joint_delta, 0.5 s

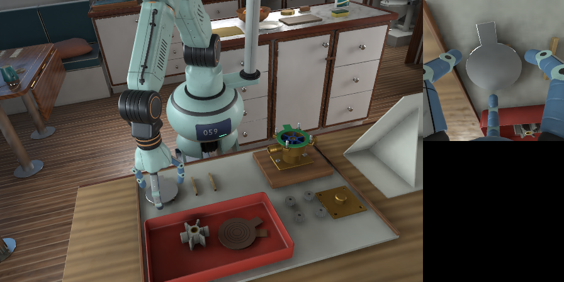R joints 28 30 98 6 45 -83, 439 -240 32, 0 0 -100, 63 78 0, 101, tips 0 -59 147, 51 29 146, -50 29 147. Torso joints 248. Base. Camera 1073 -208 593, -81 15 -56, 24 97 -8

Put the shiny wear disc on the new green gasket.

R499511501501488500500t500499500i500500500m500500500
